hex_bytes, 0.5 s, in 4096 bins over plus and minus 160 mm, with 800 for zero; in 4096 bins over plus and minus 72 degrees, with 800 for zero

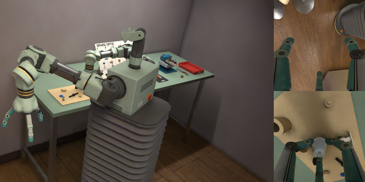R -190 966 1859, 0 100 0, -32 0 -95, 36, tips 0 -26 146, 23 13 146, -22 13 147. L -328 730 979, 0 100 0, 47 0 88, 142, tips 0 82 147, 71 -41 147, -71 -41 147. Base. Camera 987, 8 45 89, 98 -18 0

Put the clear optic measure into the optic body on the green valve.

8B36DB47E800800800D95800800800800800800800800800800800800800800800000800800800800800800800800800800800800
